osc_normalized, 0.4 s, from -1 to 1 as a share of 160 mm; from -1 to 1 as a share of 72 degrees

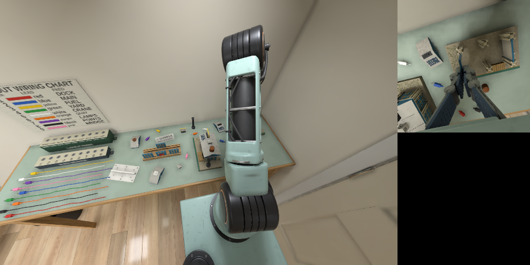R 533 -260 143, 1 0 -100, -1 -100 0, 3. Base. Head -11 52. Camera -7 120 740, 60 -12 -79, -20 -98 0

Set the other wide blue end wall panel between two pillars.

[0.008, 0.004, -0.060, 0.001, 0.007, 0.000, 1.00, 0.000, 0.000, 0.000, 0.000, 0.000]
